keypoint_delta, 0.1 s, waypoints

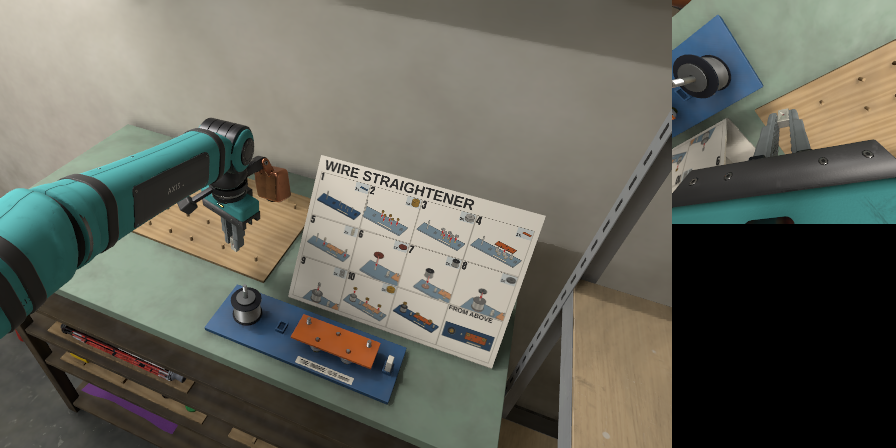R -164 665 681, -1 100 0, -80 -1 61, 15. Camera 763, 4 67 74, 100 -7 0

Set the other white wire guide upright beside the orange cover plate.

R571472402472500500518499513
